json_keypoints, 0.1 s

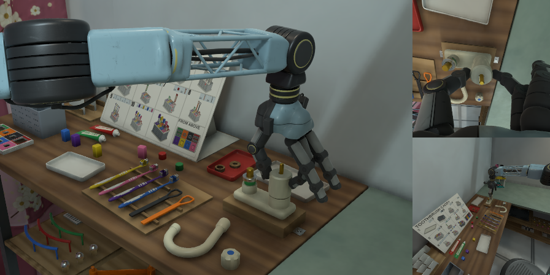R 879 -228 123, 2 -1 -100, 48 -88 1, 42, tips 0 -34 175, 30 112 167, 0 31 177, -30 112 167. Camera 347 -1058 683, 36 83 -44, 92 -40 0
{"arm": {"points": [877.1, -227.7, 243.2, 864.7, -201.3, 122.8, 894.3, -255.6, 123.7], "thumb": [0.0, -33.6, 175.3], "index": [30.3, 111.9, 167.4], "middle": [0.0, 31.4, 177.2], "ring": [-30.3, 111.8, 167.4]}}

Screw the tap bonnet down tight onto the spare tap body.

{"arm": {"points": [878.0, -228.3, 244.0, 877.6, -205.6, 123.8, 883.4, -252.1, 124.2], "thumb": [0.0, 0.2, 162.4], "index": [30.3, 104.9, 172.4], "middle": [0.0, -15.0, 154.7], "ring": [-30.3, 103.8, 172.4]}}
